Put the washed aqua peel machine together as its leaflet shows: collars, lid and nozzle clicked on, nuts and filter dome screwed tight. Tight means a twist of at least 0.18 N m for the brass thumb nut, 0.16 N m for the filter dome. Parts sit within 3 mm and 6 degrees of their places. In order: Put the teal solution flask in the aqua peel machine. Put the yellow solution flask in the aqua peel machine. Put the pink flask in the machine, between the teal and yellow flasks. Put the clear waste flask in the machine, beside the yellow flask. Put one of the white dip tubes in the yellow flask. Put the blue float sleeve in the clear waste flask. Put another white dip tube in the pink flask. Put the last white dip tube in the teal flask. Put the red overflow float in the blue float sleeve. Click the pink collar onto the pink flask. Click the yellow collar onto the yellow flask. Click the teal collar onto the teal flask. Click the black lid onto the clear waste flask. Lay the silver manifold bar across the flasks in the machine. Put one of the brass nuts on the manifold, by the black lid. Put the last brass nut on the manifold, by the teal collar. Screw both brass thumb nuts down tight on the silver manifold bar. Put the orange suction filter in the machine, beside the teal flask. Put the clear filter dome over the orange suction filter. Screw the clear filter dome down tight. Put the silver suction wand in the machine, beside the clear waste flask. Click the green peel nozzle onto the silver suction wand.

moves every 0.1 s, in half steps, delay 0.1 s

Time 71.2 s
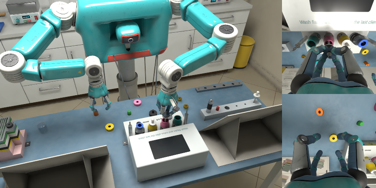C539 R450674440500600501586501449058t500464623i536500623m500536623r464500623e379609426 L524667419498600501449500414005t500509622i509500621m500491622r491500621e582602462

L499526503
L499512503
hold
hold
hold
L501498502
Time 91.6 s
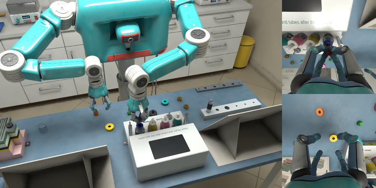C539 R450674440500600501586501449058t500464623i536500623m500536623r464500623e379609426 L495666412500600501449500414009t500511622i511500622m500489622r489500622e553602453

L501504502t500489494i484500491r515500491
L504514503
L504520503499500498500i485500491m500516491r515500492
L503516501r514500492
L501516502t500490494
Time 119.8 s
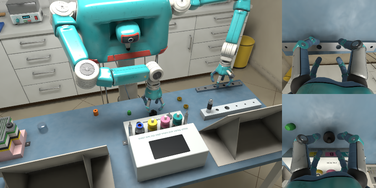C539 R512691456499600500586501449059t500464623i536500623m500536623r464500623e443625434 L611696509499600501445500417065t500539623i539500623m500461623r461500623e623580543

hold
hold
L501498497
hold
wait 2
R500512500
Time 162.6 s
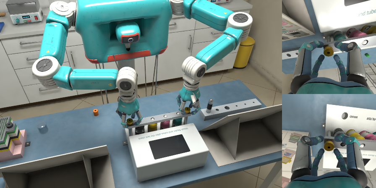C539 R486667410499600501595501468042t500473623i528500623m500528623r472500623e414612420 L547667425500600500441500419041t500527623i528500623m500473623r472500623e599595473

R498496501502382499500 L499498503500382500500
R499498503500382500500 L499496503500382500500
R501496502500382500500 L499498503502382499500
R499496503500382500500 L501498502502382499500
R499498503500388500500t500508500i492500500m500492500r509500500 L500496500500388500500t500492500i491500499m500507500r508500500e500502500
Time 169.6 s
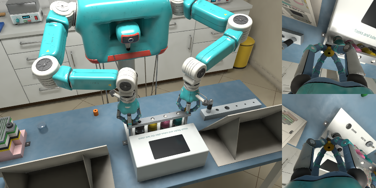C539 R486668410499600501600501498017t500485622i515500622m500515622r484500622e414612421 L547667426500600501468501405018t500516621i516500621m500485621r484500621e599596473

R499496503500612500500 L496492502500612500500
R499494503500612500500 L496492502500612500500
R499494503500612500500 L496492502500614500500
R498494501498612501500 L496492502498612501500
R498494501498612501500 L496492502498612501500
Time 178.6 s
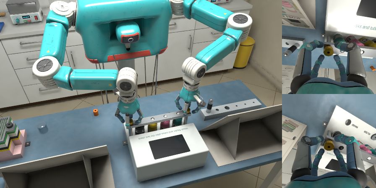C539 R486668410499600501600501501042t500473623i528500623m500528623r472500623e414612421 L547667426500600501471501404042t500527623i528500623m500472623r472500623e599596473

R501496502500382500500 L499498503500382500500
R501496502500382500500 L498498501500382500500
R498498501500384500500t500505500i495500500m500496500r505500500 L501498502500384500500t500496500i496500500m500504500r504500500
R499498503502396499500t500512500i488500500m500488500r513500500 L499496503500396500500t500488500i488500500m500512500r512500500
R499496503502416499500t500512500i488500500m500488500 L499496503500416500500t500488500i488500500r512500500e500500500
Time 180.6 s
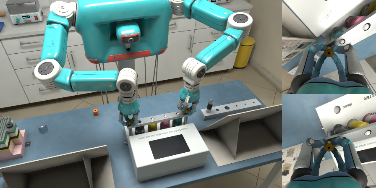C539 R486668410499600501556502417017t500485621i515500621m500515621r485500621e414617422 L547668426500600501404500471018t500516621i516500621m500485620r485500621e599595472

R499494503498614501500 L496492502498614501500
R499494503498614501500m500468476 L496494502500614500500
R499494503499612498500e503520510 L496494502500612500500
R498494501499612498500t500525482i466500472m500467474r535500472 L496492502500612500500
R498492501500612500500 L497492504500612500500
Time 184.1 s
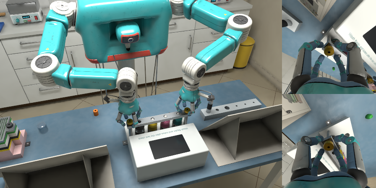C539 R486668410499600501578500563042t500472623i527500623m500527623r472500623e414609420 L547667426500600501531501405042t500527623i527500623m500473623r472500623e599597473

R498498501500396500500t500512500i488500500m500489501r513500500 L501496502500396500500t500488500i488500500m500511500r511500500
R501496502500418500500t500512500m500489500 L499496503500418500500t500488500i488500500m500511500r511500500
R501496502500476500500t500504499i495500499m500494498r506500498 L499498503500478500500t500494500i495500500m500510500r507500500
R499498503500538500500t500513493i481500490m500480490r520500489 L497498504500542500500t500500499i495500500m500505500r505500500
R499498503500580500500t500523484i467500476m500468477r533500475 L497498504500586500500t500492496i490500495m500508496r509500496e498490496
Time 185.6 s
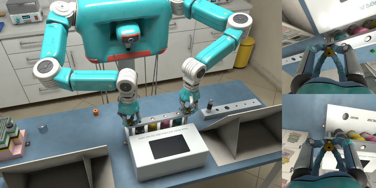C539 R486669410499600502587502450018t500484621i516500622m500516621r485500622e414615421 L547668426500600500419500442017t500516623i515500622m500485622r485500622e599595472

R499494503498572501500
R499494503499540498500e500502500
R499494503499514498500 L496494502500502500500
hold
hold
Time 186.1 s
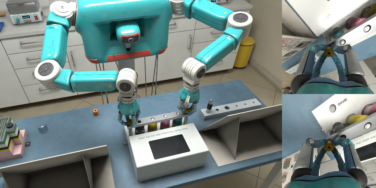C539 R486669410500600501550501413018t500484621i516500622m500516621r484500622e414617422 L547668426500600501410500457017t500516622i515500622m500485622r485500622e599594472

R499494503500512500500 L496494502500532500500
R499494503500524500500 L496494502500566500500
R499494503500528500500 L496494502498578501500i463501468m500535471r536501470
R499494503500528500500 L496494502498574501500
R499494503500518500500 L496494502500546500500i463501468r536501469
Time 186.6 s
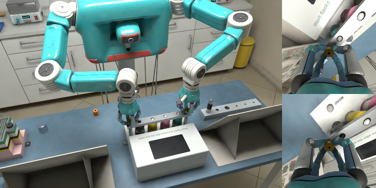C539 R486669410499600501538501408018t500484621i516500622m500516621r484500622e414618423 L547668426500600500400500494017t500516622i515500622m500485622r485500622e599594472

L496494502500518500500
hold
L497494504500504500500
Li463501468r536501469
Li463501467r536501469
Ri462499466m500464470r538499466 Li463501467r536501469
R499492503 Li463501467r536501469
R499490503 Li463501468r536501469
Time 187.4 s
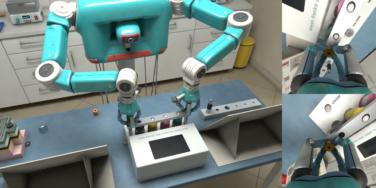C539 R486669410499600501532502405018t500484621i516500622m500516621r484500622e414618423 L547668426500600501401500514017t500515622i515500622m500485622r485500622e599594472

Li463501468r536501469
Li463501468m501535470r536501469
Li463501468r536502469
Ri462499466r538499466 Li463502468r536502469
Rt500516491i477499486m500479488r523499486 Lt500484491i478501487m500521488r521501487
Rt500501500i499500500m500499500r501500500 Lt500501500i499500500m500501500r501500500
Rt500499500i501500500m500501500r499500500 Lt500502500i501500500m500499500r499500500
Rt500498499i502500499m500502499r498500499 Lt500503500i502500500m500498500r498500500
Rt500497499i502500499m500502499r498500499 Lt500503499i502500499m500498499r497500499
Rt500495500i505500500m500505500r494500500 Lt500506500i506500499m500494499r493500500
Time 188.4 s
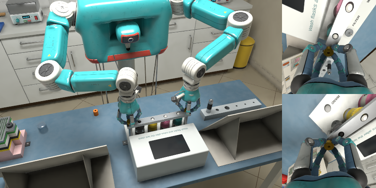C539 R486668410500600501531501405024t500481622i519500622m500519622r481500622e414618423 L547667426500600500401500515024t500518623i519500623m500481623r482500622e599594472

Rt500494501i506500501m500506501r493500501 Lt500506501i508500500m500493500
Rt500496501r495500501 Li506500501r495500501
Rm500503501 Lm500497501r497500501
Lt500501500
R499490503t500499500 L500488500t500501500
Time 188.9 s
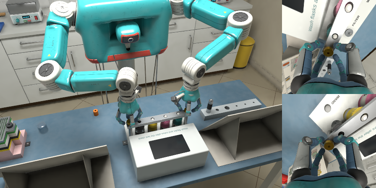C539 R486668410500600501531501405036t500475623i525500623m500525623r475500623e414618423 L547667426500600500401500516037t500525623i526500623m500474623r475500623e598594472

R499474503 L501474502
R497456506500496500500t500497500i503500500m500503500r497500500 L501458506500494500500t500508500i507500500m500493500r492500500
R490444512500488500500 L501448511500484500500t500509500i508500500m500492500r491500500
R480444522498480501500r498500500 L507448519500476500500
R469458536500476500500e465466489 L514458531500470500500m500496500
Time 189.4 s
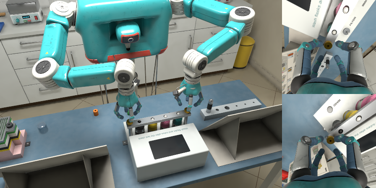C539 R484658411500600501537501407041t500472623i527500623m500527623r473500623e413614421 L548658427500600500400500507051t500533623i532500623m500468623r469500623e600589473

R456472550500472500500e452466491 L519470540500466500500
R445484560500468500500e445484499 L522482547500466500500
R442492566501466502500 L524490551500466500500
R441494569501466502500 L524494551500466500500
R440494567502466499500 L524494551501466502500
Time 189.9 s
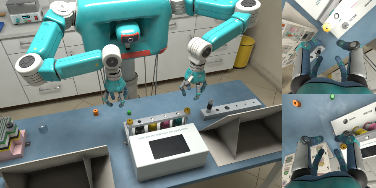C539 R471653426499600500562501422042t500472623i528500623m500528623r473500623e401609420 L553653438500600500403500476055t500534623i534500623m500466623r466500623e608584482

R440492567502466499500 L524494551501466502500
R441494564501468502500 L524494551502466499500
R445498560501468502500 L526496550502466499500
R456502550500474500500 L526496550500466500500
R472510533500486500500 L523494549500466500500
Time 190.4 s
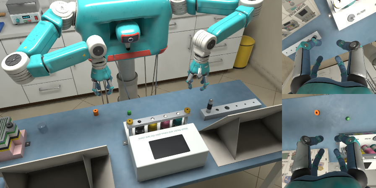C539 R455652443500600501583501445042t500472623i528500623m500528623r473500623e387609423 L561652452500600500416500445055t500534623i534500623m500466623r466500623e615582494

R484512517501494502500 L523494549500466500500
L526496550500466500500
L526496550502466499500
L524498551502466499500
R501498502 L520504544500472500500
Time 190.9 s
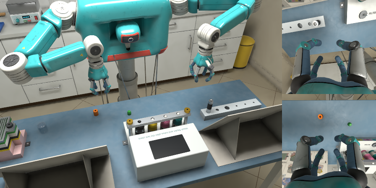C539 R452654446499600501586501449042t500472623i528500623m500528623r473500623e383610425 L567651466500600501439500421055t500534623i534500623m500466623r466500623e621579508

L517512532500482500500
L510512520500490500500
hold
hold
L498498501
hold
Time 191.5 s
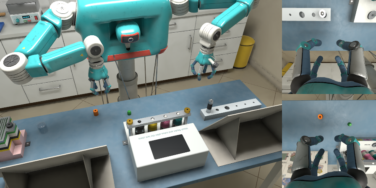C539 R452654446499600501586501448042t500472623i528500623m500528623r473500623e384610425 L570654471500600500449500414055t500534623i534500623m500466623r466500623e622578517

hold
hold
R500500500 L500500500
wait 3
B499500504
B496500517
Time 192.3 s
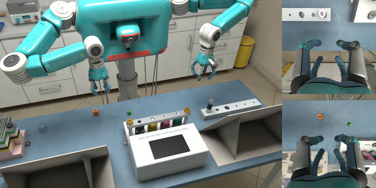C539 R452655446499600501586501448042t500472623i528500623m500528623r473500623e384610425 L570654471500600500449500414055t500534623i534500623m500466623r466500623e622578516

R499498503 L499498503 B492500535
B490501545
R500498504 L501498506 B490502545
B492504537
L501498497 B496504523
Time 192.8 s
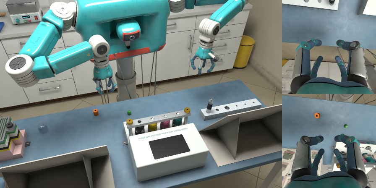C539 R458655448499600501591501458042t500472623i528500623m500528623r473500623e392611419 L573654486500600500458500409055t500534623i534500623m500466623r466500623e620578535

hold
L499498498
R497496504 Le498494496
L497496504
hold
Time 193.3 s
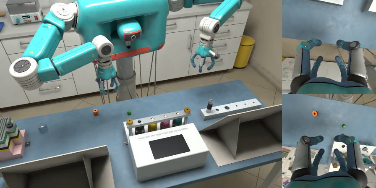C539 R461655448499600501592501461042t500472623i528500623m500528623r473500623e396611417 L574655490500600500462500408055t500534623i534500623m500466623r466500623e618578542

hold
hold
hold
R491508505 B500500500
R482522509500502500500
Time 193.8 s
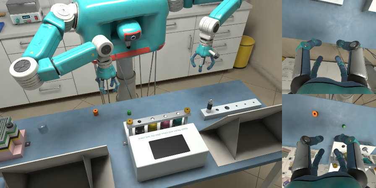C539 R461655448499600501592501461042t500472623i528500623m500528623r473500623e396611417 L574654490500600500462500408055t500534623i534500623m500466623r466500623e618577542

R471538513500506500500
R461552516500508500500
R454564520500508500500
R451572523500508500500
R448574522500508500500
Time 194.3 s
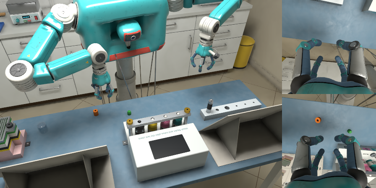C539 R453665451499600501590501457042t500472623i528500623m500528623r473500623e386617422 L574654490500600500462500408055t500534623i534500623m500466623r466500623e618577542

R448572522499508498500
R454568520499508498500
R461562516500506500500
R474550511500504500500
R488534506500504500500
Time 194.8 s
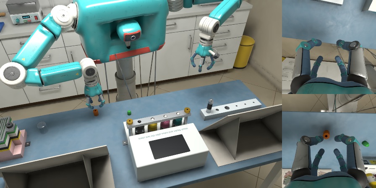C539 R439687457499600501587501450042t500472623i528500623m500528623r473500623e371625433 L574654490500600500462500408055t500534623i534500623m500466623r466500623e618577542

R496516502
hold
hold
hold
R500514500
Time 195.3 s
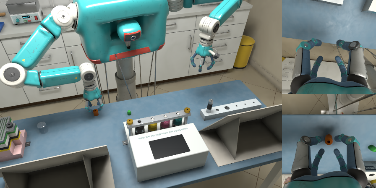C539 R438692457499600501586501449042t500472623i528500623m500528623r473500623e369627436 L574654490500600500462500408055t500534623i534500623m500466623r466500623e618577542

R499528498
R497530499
R498524501
R500512500
hold
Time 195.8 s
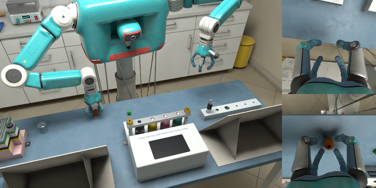C539 R437698457499600501586501449042t500472623i528500623m500528623r473500623e369629438 L574654490500600500462500408055t500534623i534500623m500466623r466500623e618577542

hold
Rt500503500i497500500m500496500r504500500
Rt500511500i489500500m500488500r511500500
Rm500489500
Rt500508497i488500495m500488495r513500495
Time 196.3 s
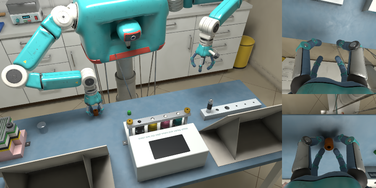C539 R438699457499600501586501449035t500476623i525500623m500524623r476500623e369629438 L574654490500600500462500408055t500534623i534500623m500466623r466500623e618577542

Rt500502500i498500500m500497500r503500500
Rt500507497i489500495m500489495r511500495
Rt500519490i474500484m500474484r526500483
Rt500528480i463500469m500463468r538500467
R498496501t500525482i465500471m500465471r535500470
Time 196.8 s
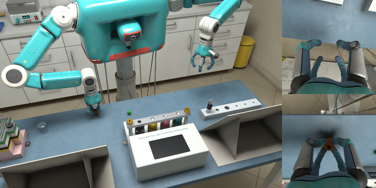C539 R437699457499600501586501449017t500484622i515500621m500515621r485500622e369629438 L574654490500600500462500408055t500534623i534500623m500466623r466500623e618577542

R501480502t500523484i468500475m500468475r533500474
R507464501t500521486i470500478m500470477r531500477
R523452497i470500479m500470478r530500478
R543450491t500520487i471500479m500471479
R570458486i471500480r529500479
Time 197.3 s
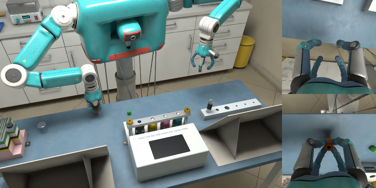C539 R439694457499600501586501449016t500485621i515500621m500514621r486500621e371628435 L574654490500600500462500408055t500534623i534500623m500466623r466500623e618577542

R588470483e592516461
R601474481
R604474480t500519488i472500480m500472480r528500480
R604474480
R605476481
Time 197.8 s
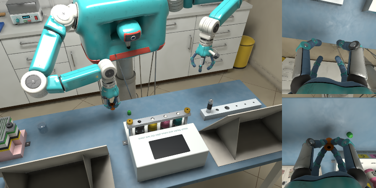C539 R464684452499600501586501449016t500485621i515500621m500514621r486500621e396631426 L574654490500600500462500408055t500534623i534500623m500466623r466500623e618578542

R607476480
R604476480
R604474480
R605474481
R605474481
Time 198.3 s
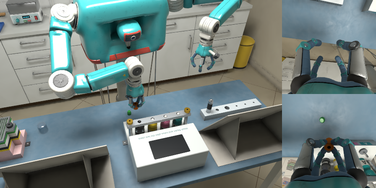C539 R493678446499600501586502449016t500485621i515500621m500514621r486500621e424629424 L574654490500600500462500408055t500534623i534500623m500466623r466500623e618578542

R606474479
R603476481
R596480482
R578488484
R554498490
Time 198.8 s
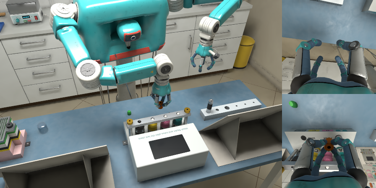C539 R522672441499600502586502449016t500485621i515500621m500514621r486500621e451621430 L574654490500600500462500408055t500534623i534500623m500466623r466500623e618578542

R530514493
R514524497
R504518500
hold
hold
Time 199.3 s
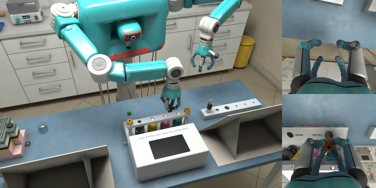C539 R531676439499600501586502449016t500485621i515500621m500514621r486500621e458620435 L574654490500600500462500408055t500534623i534500623m500466623r466500623e618578542

hold
R498506501
R498514501499500503500
R498514501
R498514501
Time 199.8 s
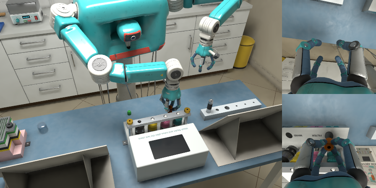C539 R530678439498600501586502449016t500485621i515500621m500514621r486500621e459620436 L574654490500600500462500408055t500534623i534500623m500466623r466500623e618578542

R498520501
R498524501
R500524500
R501520502
R499510503
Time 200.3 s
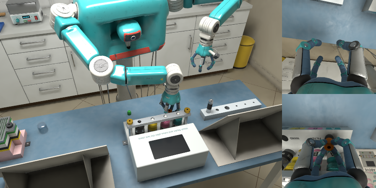C539 R530684439498600501586502449016t500485621i515500621m500514621r486500621e459623437 L574654490500600500462500408055t500534623i534500623m500466623r466500623e618578542

hold
hold
Rt500510495i485500492m500485492r516500492
Rt500501500i499500500m500499500r501500500
Rt500499500i501500500m500501500r499500500
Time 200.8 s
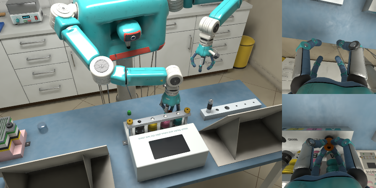C539 R530685439498600501586502449016t500485621i515500621m500514621r486500621e459623438 L574654490500600500462500408055t500534623i534500623m500466623r466500623e618577542

Rt500498500i502500500m500502500r498500500
Rt500497500i503500500m500503500r497500500
Rt500495500i505500500m500506500r494500500
Rt500494501i506500501m500506501r493500501
Rm500505501
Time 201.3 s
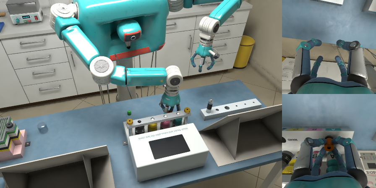C539 R530686439498600501586502449025t500481622i519500622m500519622r481500622e459623438 L574654490500600500462500408055t500534623i534500623m500466623r466500623e618578542

Ri503500501m500503501
Ri502500501m500502501
R500488500t500499500
R500470500m500501500r499500500
R498448501
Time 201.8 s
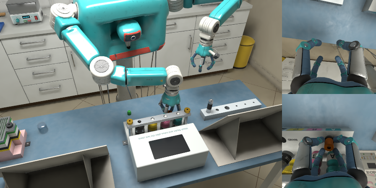C539 R530685439498600501586502449034t500476623i524500623m500524623r476500623e459623438 L574654490500600500462500408055t500534623i534500623m500466623r466500623e618578542

R498424501e498464479
R491418500t500491500i509500500m500509500r491500500e493462474
R479432502t500489500i511500500m500511500r489500500
R458454502i510500500m500510500
R436474497
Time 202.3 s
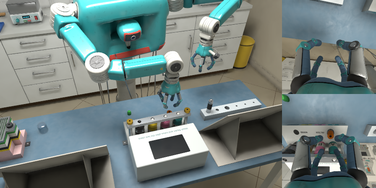C539 R528668439498600501586502449048t500469623i530500623m500530623r470500623e456616432 L574654490500600500462500408055t500534623i534500623m500466623r466500623e618577542

R417494496
R402506497
R393508497
R390510496
R390510496e397498475
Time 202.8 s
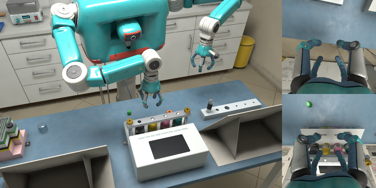C539 R508666438498600501586502449058t500465623i536500623m500536623r465500623e435621423 L574654490500600500462500408055t500534623i534500623m500466623r466500623e618577542

R390510496e395480476
R393508497e392484486
R393508497
R393510497
R392510495
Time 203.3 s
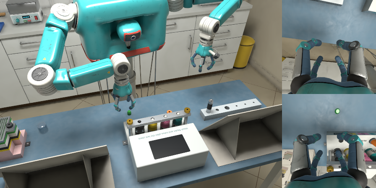C539 R475669436499600501586502449058t500465623i536500623m500536623r465500623e405619419 L574654490500600500462500408055t500534623i534500623m500466623r466500623e618577542

R392508495
R392508495500500500500
R392508495e387474547
R393508497
R393510497
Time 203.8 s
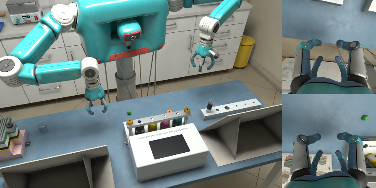C539 R445672434499600501586501449058t500465623i536500623m500536623r465500623e373614427 L574654490500600500462500408055t500534623i534500623m500466623r466500623e618577542

R392510495
R392508495
R393508497
R394508496
R393508494
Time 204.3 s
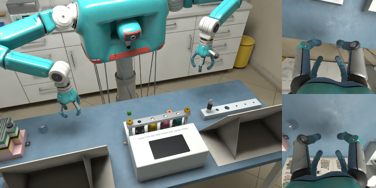C539 R414675433499600501586501448058t500465623i536500623m500536623r464500623e348595445 L574654490500600500462500408055t500534623i534500623m500466623r466500623e618577542

R392510495
R392510495
R402514494
R421522496
R447530498500498500500
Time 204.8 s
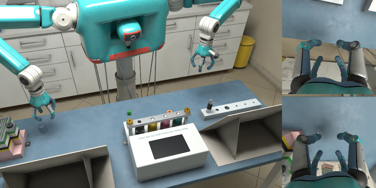C539 R385679431499600501586501448058t500465623i536500623m500536623r464500623e342574459 L574654490500600500462500408055t500534623i534500623m500466623r466500623e618577542

R472536499
R488530499500500500500
hold
hold
hold
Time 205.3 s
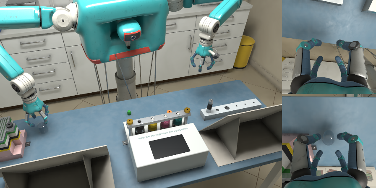C539 R377687431499600501586501449058t500465623i536500623m500536623r464500623e341576459 L574654490500600500462500408055t500534623i534500623m500466623r466500623e618577542

hold
R498510496
R498524492
R497536495
R499542498
